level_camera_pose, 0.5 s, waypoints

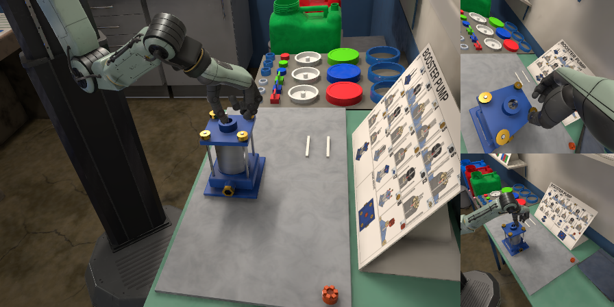R -53 498 793, 0 100 1, 95 0 30, 34, tips 19 29 149, 31 82 150, 8 83 150, -13 49 79. Base. Camera 1548, -8 61 79, 99 13 0
R487624448500600501595500530034t500500500i500500500m500500500r500500500 B500500500

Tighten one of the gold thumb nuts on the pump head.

R490627444500600501585500553034
